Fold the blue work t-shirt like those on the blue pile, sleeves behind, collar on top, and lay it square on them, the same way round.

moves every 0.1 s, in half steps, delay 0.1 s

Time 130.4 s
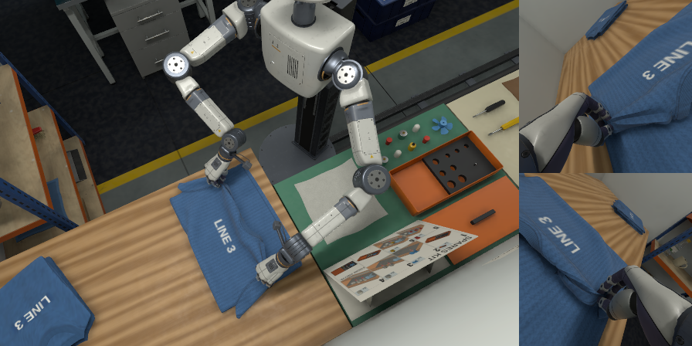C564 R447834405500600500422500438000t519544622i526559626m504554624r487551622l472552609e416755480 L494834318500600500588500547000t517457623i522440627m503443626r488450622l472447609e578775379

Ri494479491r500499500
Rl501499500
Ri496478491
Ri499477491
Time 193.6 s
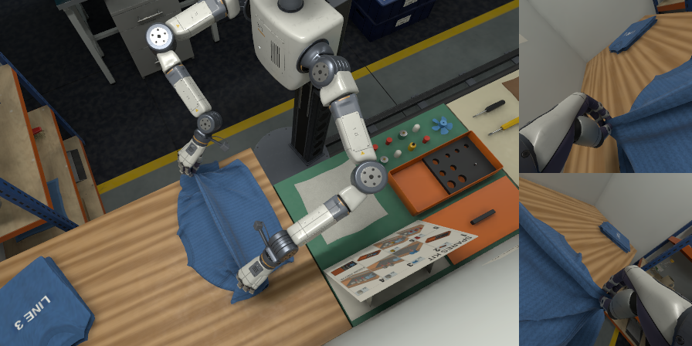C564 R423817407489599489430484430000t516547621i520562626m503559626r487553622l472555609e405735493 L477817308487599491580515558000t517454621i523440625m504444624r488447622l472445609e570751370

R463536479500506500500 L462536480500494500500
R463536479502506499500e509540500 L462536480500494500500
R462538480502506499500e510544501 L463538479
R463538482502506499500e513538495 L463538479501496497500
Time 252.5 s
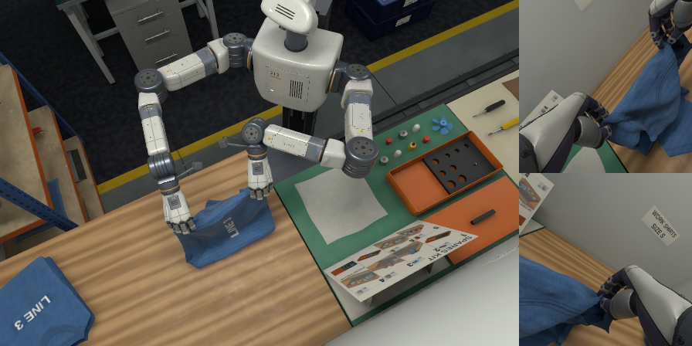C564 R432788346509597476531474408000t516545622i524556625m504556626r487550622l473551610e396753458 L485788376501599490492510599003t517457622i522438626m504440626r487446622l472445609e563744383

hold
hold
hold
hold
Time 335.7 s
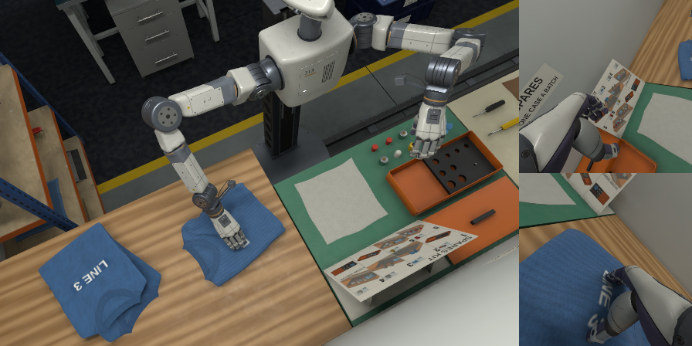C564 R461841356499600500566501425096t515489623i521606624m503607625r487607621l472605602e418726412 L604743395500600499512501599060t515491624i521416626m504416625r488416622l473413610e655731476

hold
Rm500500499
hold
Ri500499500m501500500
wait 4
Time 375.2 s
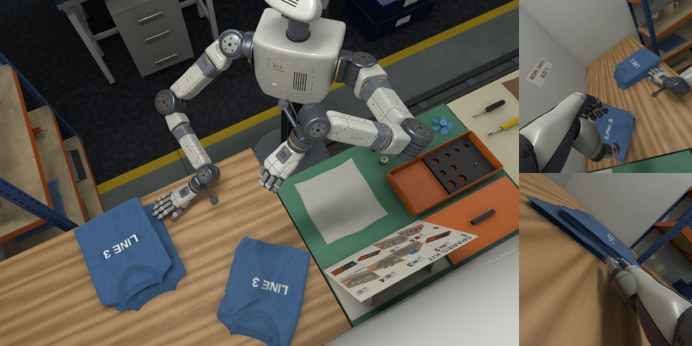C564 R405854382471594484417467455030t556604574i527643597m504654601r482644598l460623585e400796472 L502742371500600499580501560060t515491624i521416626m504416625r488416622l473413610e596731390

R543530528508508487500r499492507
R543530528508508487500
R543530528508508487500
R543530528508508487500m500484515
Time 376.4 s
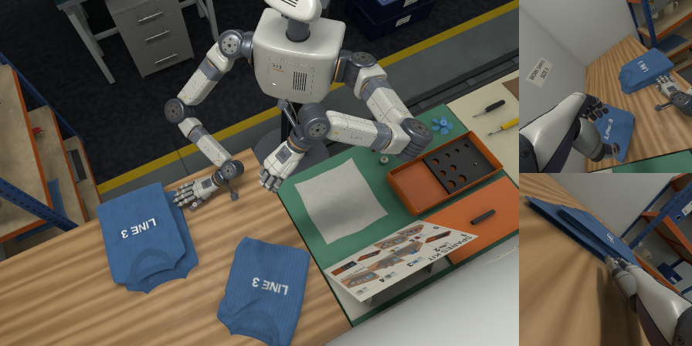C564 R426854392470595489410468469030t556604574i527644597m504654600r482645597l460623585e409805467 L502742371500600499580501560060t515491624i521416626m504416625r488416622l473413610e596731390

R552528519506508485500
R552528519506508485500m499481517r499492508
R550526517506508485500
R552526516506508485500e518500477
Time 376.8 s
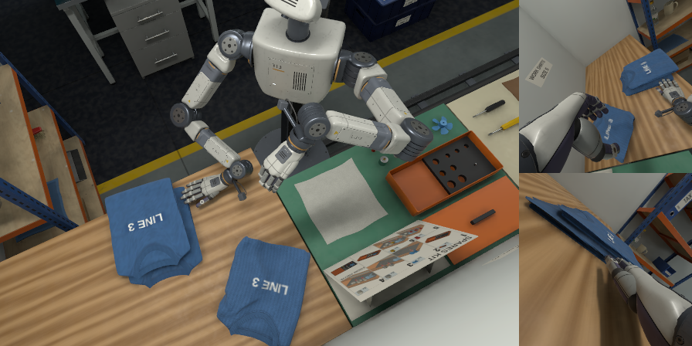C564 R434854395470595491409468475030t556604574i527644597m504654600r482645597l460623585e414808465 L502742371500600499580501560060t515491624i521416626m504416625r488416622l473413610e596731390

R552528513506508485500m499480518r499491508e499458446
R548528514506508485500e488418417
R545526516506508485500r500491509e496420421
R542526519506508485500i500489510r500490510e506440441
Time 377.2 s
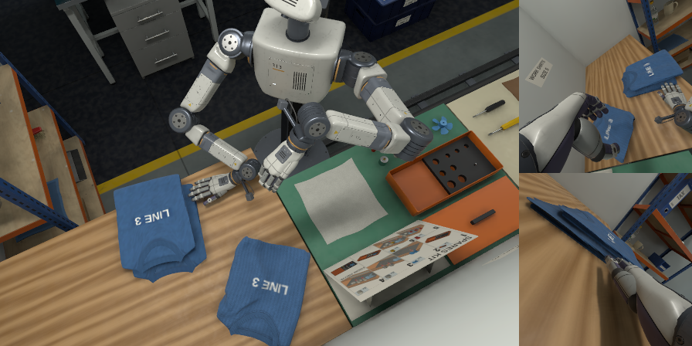C564 R441854396469595492408468479030t556604574i527644596m504655600r482645596l460623585e414799454 L502742371500600499580501560060t515491624i521416626m504416625r488416622l473413610e596731390

R532526516m499479519e508472471
R520524513506504485500m499478520
Ri499489511m499478520
Rm498477520r499489511
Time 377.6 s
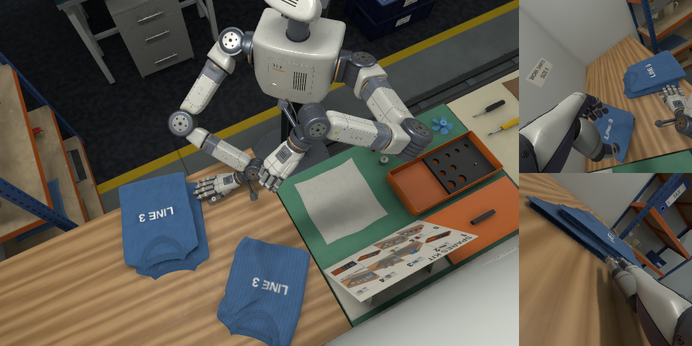C564 R444854397469595494407469481031t556604574i528644596m505655600r483645596l460623585e416790445 L502742371500600499580501560060t515491624i521416626m504416625r488416622l473413610e596731390

Ri498488512
R519526508506504485500i498489512e502502499
R532526506505508484500m498476520e514492482
R542526506504510485500i498488512m498476521r499489511e524484469
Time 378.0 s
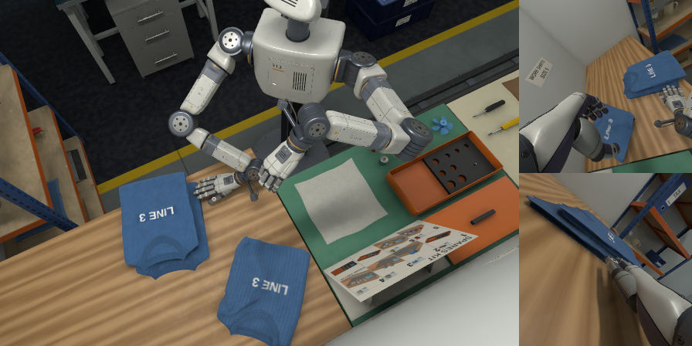C564 R445854397470595494407469482031t556604574i527644596m504655600r482645597l460623585e417790444 L502742371500600499580501560060t515491624i521416626m504416625r488416622l473413610e596731390

R546526505504512485500i499490510m499475521e529484468
R549526506505512484500m499475521e531490472
R548524504505512484500i500489510m500474522e530494477
R548524504505510484500i500488511r500488512e530496480
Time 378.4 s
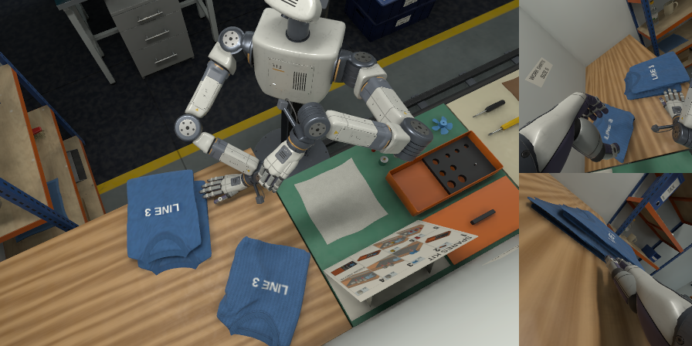C564 R453854396470595496405470489031t556604574i526645596m504655599r482646596l460623585e423786437 L502742371500600499580501560060t515491624i521416626m504416625r488416622l473413610e596731390

R546524505504510485500i500487512m500473523e528496481
R546526505504510485500e530498483
R548524504504512485500m500472523e529500486
R547524500505512484500r501487513e529504488
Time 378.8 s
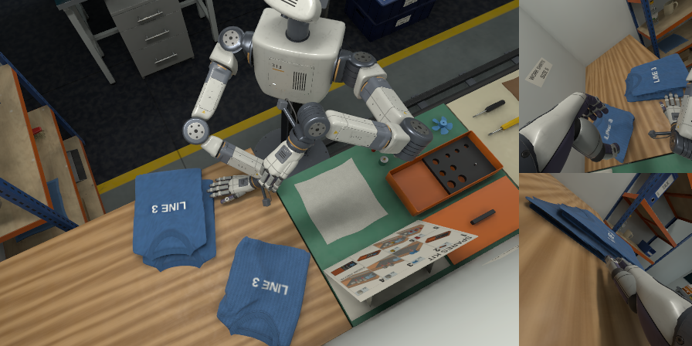C564 R460854396470595498405470495031t556604574i526644596m504655600r482646596l460623585e431783431 L502742371500600499580501560060t515491624i521416626m504416625r488416622l473413610e596731390

R546524495502512483500m500471523e530508490
R543524490502512483500i500487513m500470524e527508492
R543524488502512483500r501486513e528508494
R542524486502512483500i501487513e528508494
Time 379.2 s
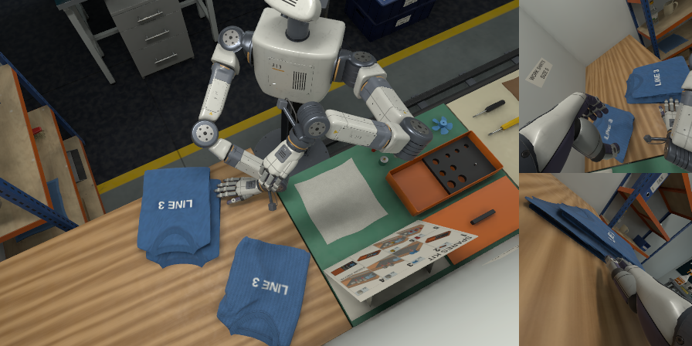C564 R467853394471596500404471503031t556604574i526644596m504655600r482646596l460623585e439782427 L502742371500600499580501560060t515491624i521416626m504416625r488416622l473413610e596731390

R544524485502512483500m501469524r501486513e529510496
R544524485502512483500i501486513r502486513e529510496
R544524485502512483500e526508498
R541526484501512484500i502486513r502486514e527512500
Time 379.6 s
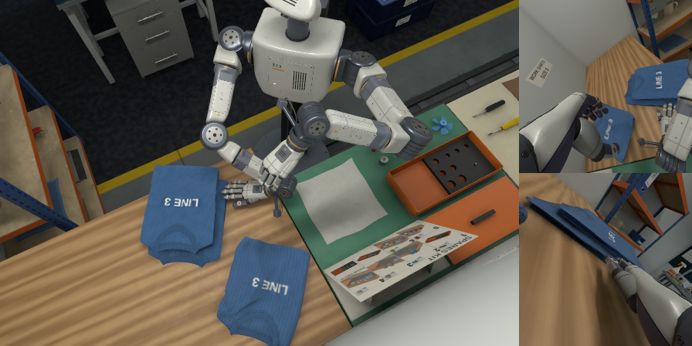C564 R474853390472596503405472511030t556604574i526644597m504655600r482645597l460623585e448782425 L502742371500600499580501560060t515491624i521416626m504416625r488416622l473413610e596731390

R534526482500510483500e523512500
R530526480501510484500m501470524
R529526478501510484500r502487513
R529526478500508483500r502487512
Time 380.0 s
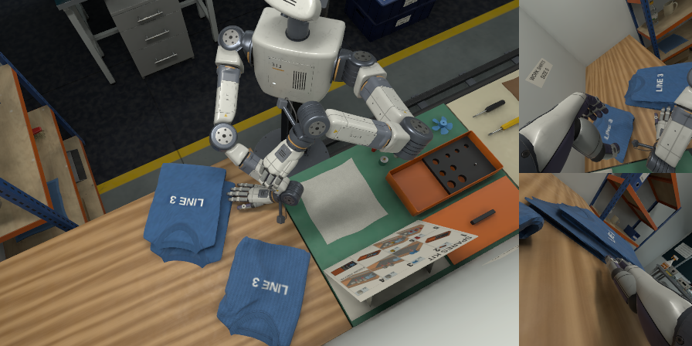C564 R479853386472596505406472519030t556604574i526643597m503655600r481645597l460623585e456782423 L502742371500600499580501560060t515491624i521416626m504416625r488416622l473413610e596731390

R529526478500508483500m502470524r503488512
R524528482500506483500r503487512
Ri503487512m502470523
Rm502470523
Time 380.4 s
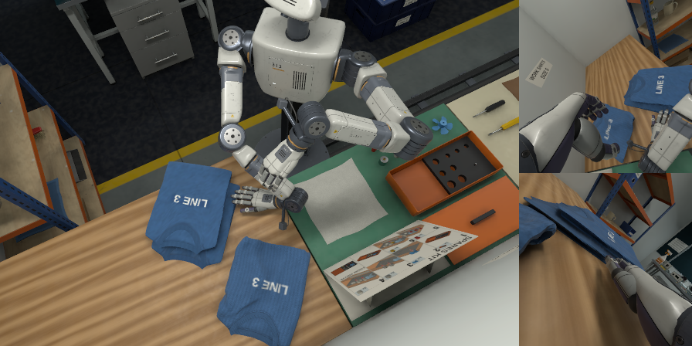C564 R482853383473596507407472525030t556604574i526643597m504654601r482645598l460623585e463783423 L502742371500600499580501560060t515491624i521416626m504416625r488416622l473413610e596731390

R512528499r503487512
hold
R512524499r503487512
R512512499e476492498
R512496499i503488511e474478492
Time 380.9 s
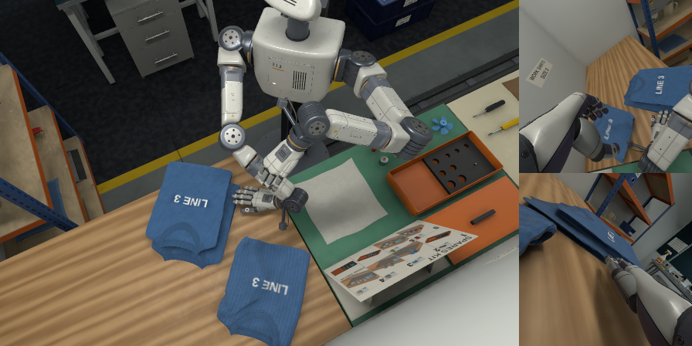C564 R482853383473596507407472525029t556604574i527642598m504654601r482644598l460623585e464783423 L502742371500600499580501560060t515491624i521416626m504416625r488416622l473413610e596731390

R509486498e472468489
R509480498i501491508r501490508e476466488
R507474500i500498502m500478514r501493505e476458488
R499470506498496491500i499504497m500482511r500502499e473458490
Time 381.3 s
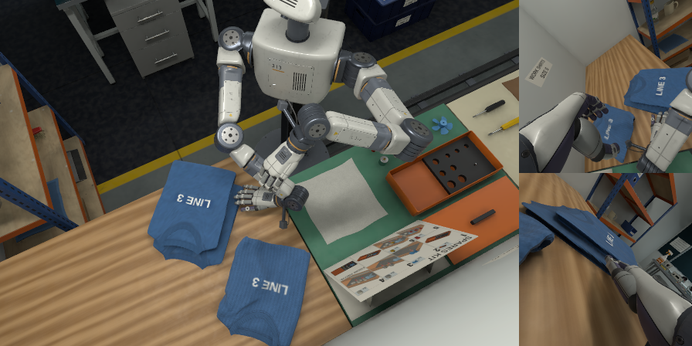C564 R483848382476597507406475524017t556604574i529631609m506640614r484631610l460623585e461777421 L502743370500600499580501560060t515491624i521416626m504416625r488416622l473413610e596731390

R473474518499486496500i498508493m500492505r499508493
R447480529500474497500i498508493m499501500r498509492
R428482537500468500500i499507493m499517489r498509491
R424480539500466500500i500504495m499521485
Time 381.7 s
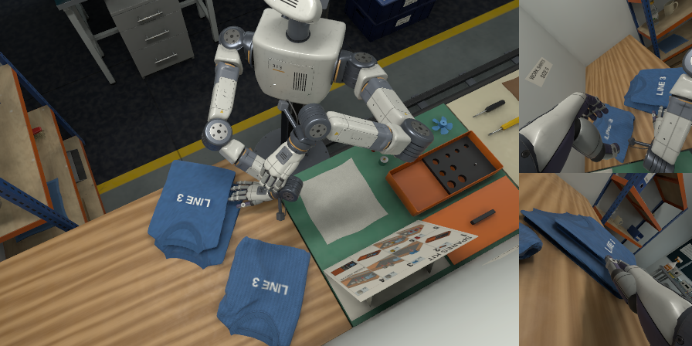C564 R477843386478597504403477513017t556604574i527641601m505630621r483639603l460623585e452770420 L502743370500600499580501560060t515491624i521416626m504416625r488416622l473413610e596731390

R424480539501466502500m499513489r499504496
R429482538501466502500m499510490r500502498
R429482538500466503500e425454526
R429482538500468503500
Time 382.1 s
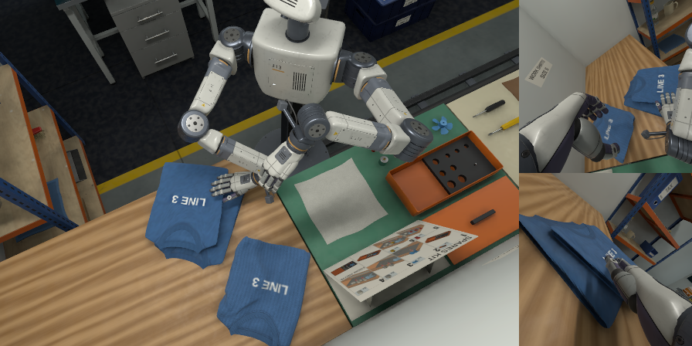C564 R462839394476597498403476489028t556604574i527643597m504651605r482645597l460623585e433763424 L502743370500600499580501560060t515491624i521416626m504416625r488416622l473413610e596731390

R435488536501468502500
R442496536501470502500
R446500535500470503500e438484541
R445500533500470503500
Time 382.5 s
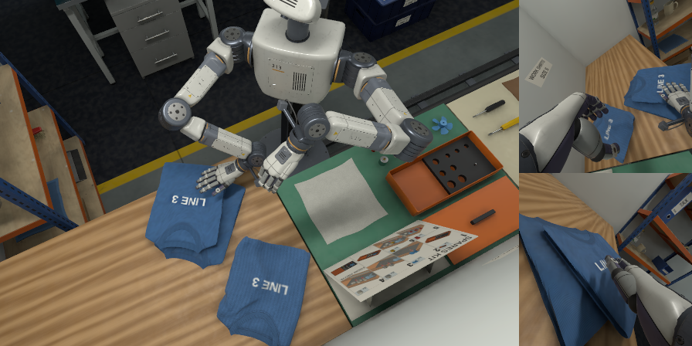C564 R449836401476597492408475469029t556604574i527643597m504653602r482645597l460623585e419755431 L502743370500600499580501560060t515491624i521416626m504416625r488416622l473413610e596731390

R445502533500470503500
R445502533498470501500e433486557
R445500536498468501500e426502578 Le500500500
R445500536498468501500e417512597
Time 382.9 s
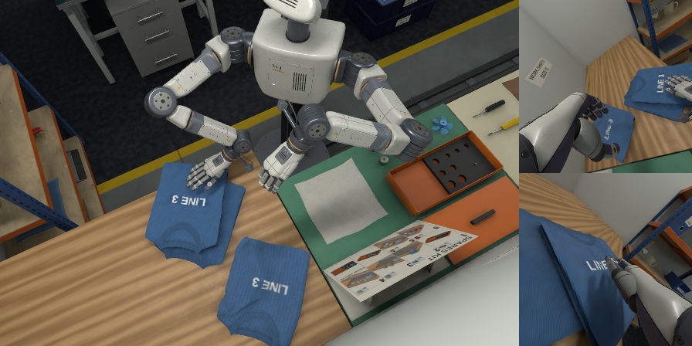C564 R439837407477596487418474450029t556604574i527643597m504653602r482645597l460623585e406751441 L502743370500600499580501560060t515491624i521416626m504416625r488416622l473413610e596731390

R444500535498470501500e421516609
R445502533498470501500e427514619
R445500533498470501500e433514635
R448500537498470501500e443516647
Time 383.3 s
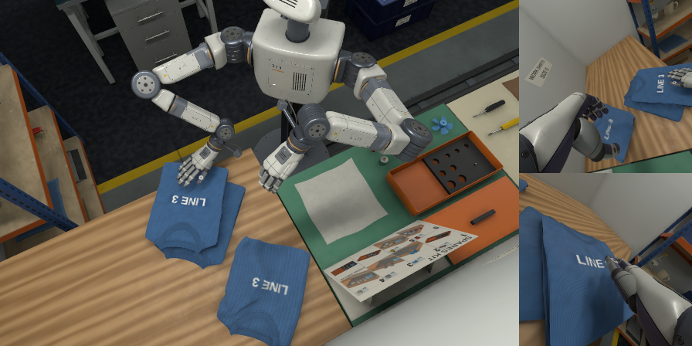C564 R428836414480596481431472434029t556604574i527643597m504653602r482645597l460623585e391754462 L502743370500600499580501560060t515491624i521416626m504416625r488416622l473413610e596731390

R455502546498468501500e452514660
R462502556498468501500e470512664
R468504561499468498500e487508670
R467504562497468500500e502498670
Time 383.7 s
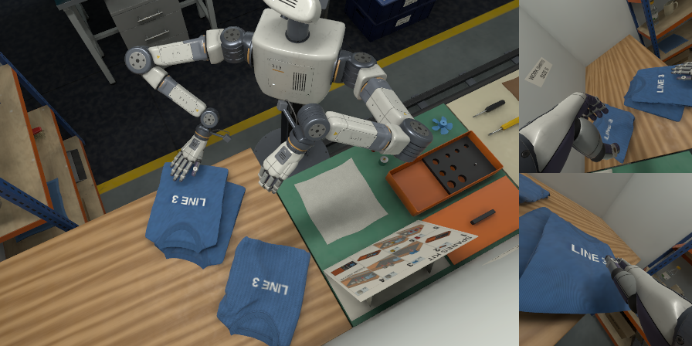C564 R419837423483596477447472420029t556604574i527643597m504653602r483645597l460623585e381756492 L502742370500600499580501560060t515491624i521416626m504416625r488416622l473413610e596731390

R467504562497466500500
R465502561498466501500
R465504561500468500500
R467504560499468498500
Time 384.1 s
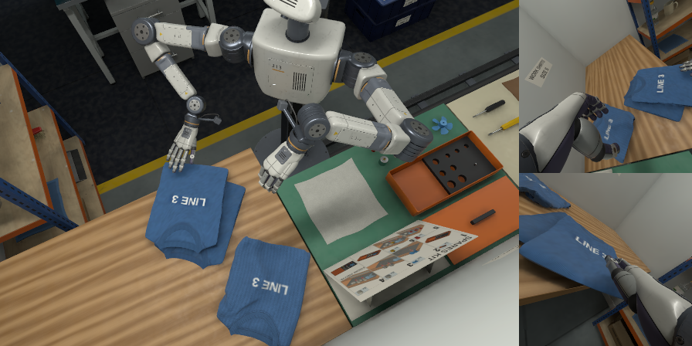C564 R413837435489596473467471410029t556604574i527643597m504653602r483645597l460623585e384754524 L502743370500600499580501560060t515491624i521416626m504416625r488416622l473413610e596731390

R465502561499468498500
R467504560499468498500
R475508556499470498500
R481512552499472498500
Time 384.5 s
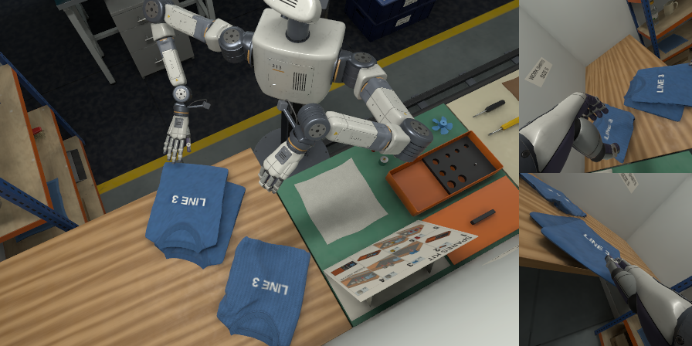C564 R406838447495595470488470405029t556604574i527643597m504653602r483645597l460623585e393750546 L502743370500600499580501560060t515491624i521416626m504416625r488416622l473413610e596731390

R485514546500474500500
R485516546502476499500
R486516548502476499500
R487514542499478498500e547542543
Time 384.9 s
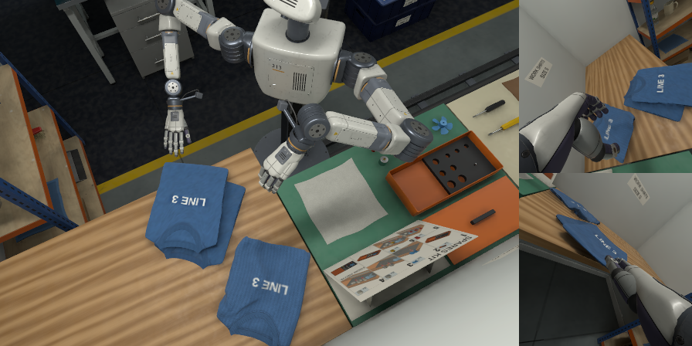C564 R403841457500595470505470405029t556604574i527643597m504653602r483645597l460623585e402753559 L502743370500600499580501560060t515491624i521416626m504416625r488416622l473413610e596731390

R492508529499486498500e533532528
R497502510500494500500e512512509
R500500500
hold
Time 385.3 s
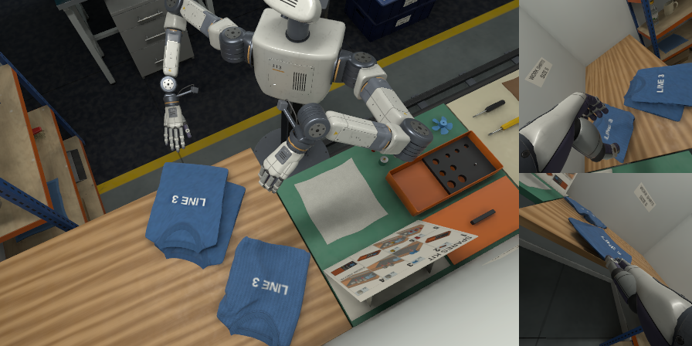C564 R402842462503595470513470406029t556604574i527643597m504653602r482645597l460623585e409759565 L502743370500600499580501560060t515491624i521416626m504416625r488416622l473413610e596731390

hold
R514502499500502500500
R536508498500504500500
R554514495500506500500
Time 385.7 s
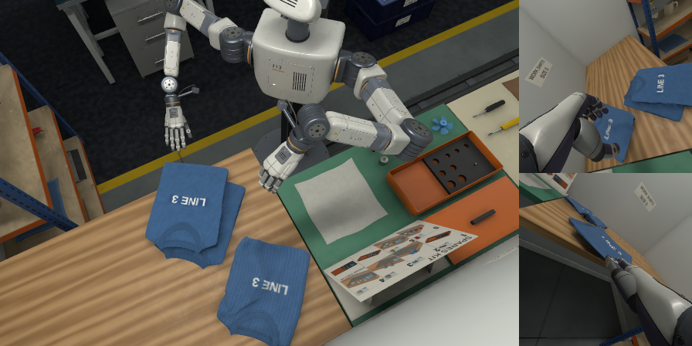C564 R405843462503595470512470405029t556604574i527643597m504653602r482645597l460623585e409758565 L502743370500600499580501560060t515491624i521416626m504416625r488416622l473413610e596731390

R561514495500506500500
R558514494500506500500
R550516497502506499500e480496480
R546516495502506499500e457480455
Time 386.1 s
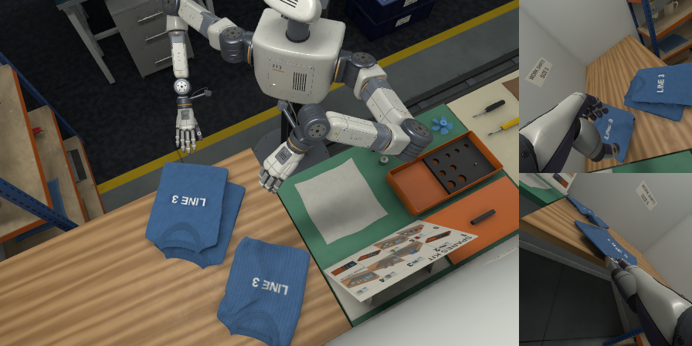C564 R415846461501595470508470405029t556604574i527643597m504653602r482645597l460623585e407757563 L502743370500600499580501560060t515491624i521416626m504416625r488416622l473413610e596731390

R547512490500506500500e429462421
R550510483e425470406
R546512481499504498500e435488403
R544514482500506500500e445500406
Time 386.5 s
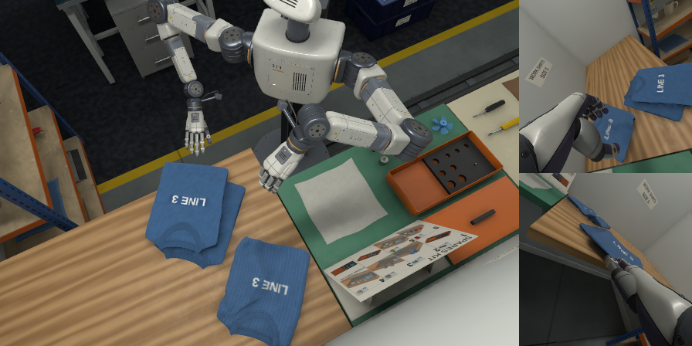C564 R424848458501595470505470405029t556604574i527643597m504653602r482645597l460623585e396752550 L502743370500600499580501560060t515491624i521416626m504416625r488416622l473413610e596731390

R545512484500506500500
R542514483
R542514483500504500500
R538512481500504500500
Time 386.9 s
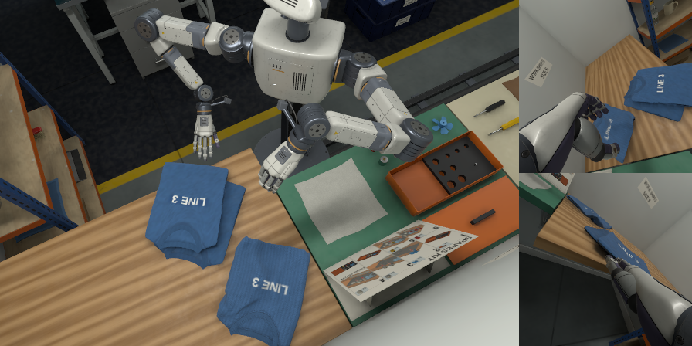C564 R433851455500595470502470405029t556604574i527643597m504653602r482645597l460623585e386754531 L502743370500600499580501560060t515491624i521416626m504416625r488416622l473413610e596731390

R521508482
R506504481e498512477
R497502482e500508493
R497502482e500506493
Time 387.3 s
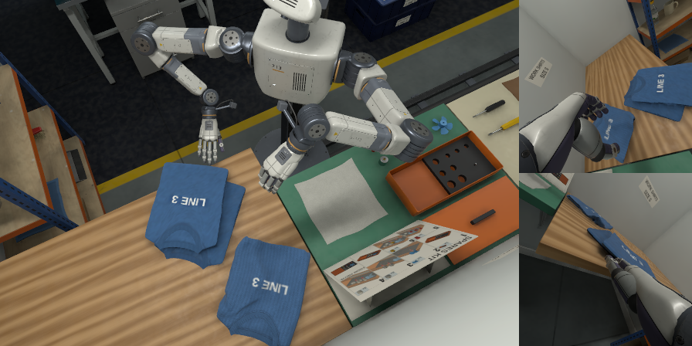C564 R437852451500595470500470405029t556604574i527643597m504653602r482645597l460623585e383758519 L502743370500600499580501560060t515491624i521416626m504416625r488416622l473413610e596731390

R496502481m500500499e498504491
R497502482e500504493
R495500484e499502496
R496500485m500500501e499502496
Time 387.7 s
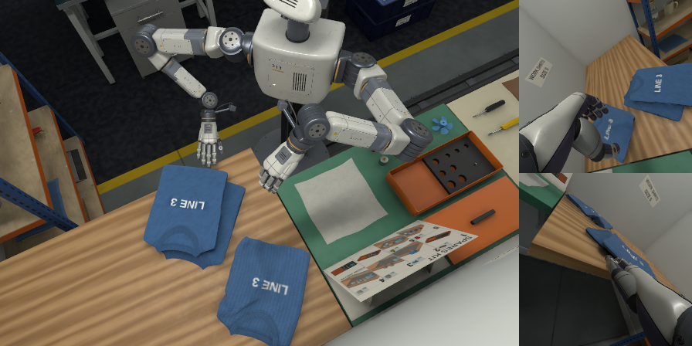C564 R436852448499595470500470405029t556604574i527643597m504652602r482645597l460623585e382759517 L502743370500600499580501560060t515491624i521416626m504416625r488416622l473413610e596731390

R495500484m500499501e500504497
R497500482m500501500
R497500482m500502498
R497500482
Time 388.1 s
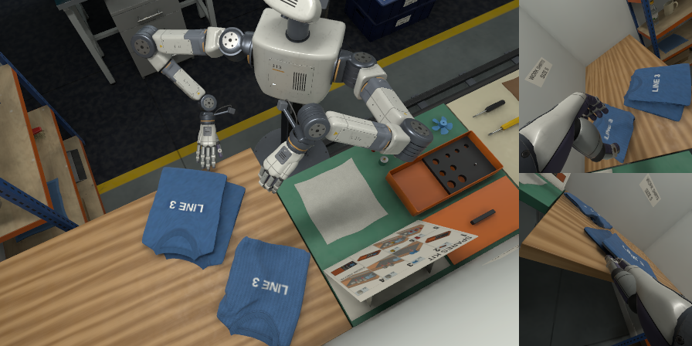C564 R435853444500595470500470405029t556604574i527643597m505653603r482645597l460623585e382760516 L502743370500600499580501560060t515491624i521416626m504416625r488416622l473413610e596731390

R495500484m500501498
R496500485
R498500484e502508499
R498500484
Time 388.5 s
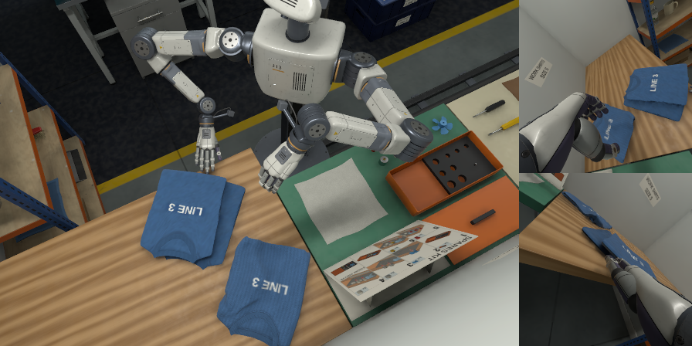C564 R435852441499595470500470405028t556604574i527643597m505651605r482645597l460623585e382760515 L502743370500600499580501560060t515491624i521416626m504416625r488416622l473413610e596731390

R496500485m500504494
R496500485m499504494
R497500490m499504493
Rm499504493
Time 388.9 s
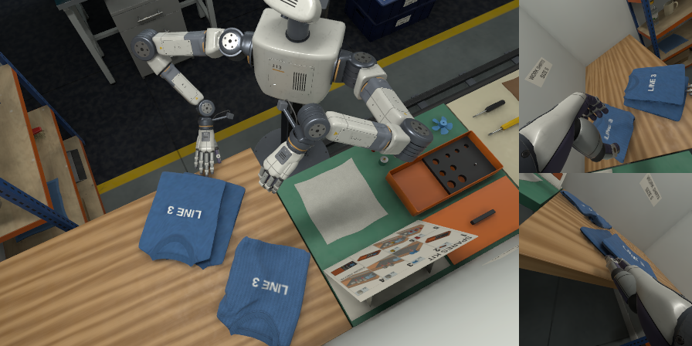C564 R434853438500595470500470405028t556604574i527643597m505651605r482645597l460623585e382761514 L502743370500600499580501560060t515491624i521416626m504416625r488416622l473413610e596731390

Rm500504493
Rm500504492
Rm500505492
R503498510m500505490
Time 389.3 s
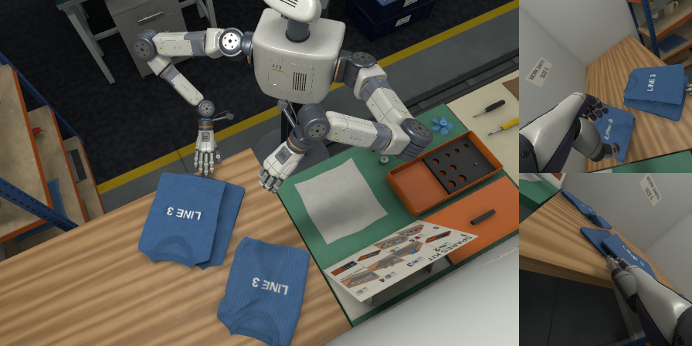C564 R434853438499595470500470405030t556604574i527643597m504654600r482645597l460623585e382761514 L502743370500600499580501560060t515491624i521416626m504416625r488416622l473413610e596731390

R506492525m499502496
R489480518503502500500m500499503
R465462494507504500500m500497505
R445450473509506498500m500498504
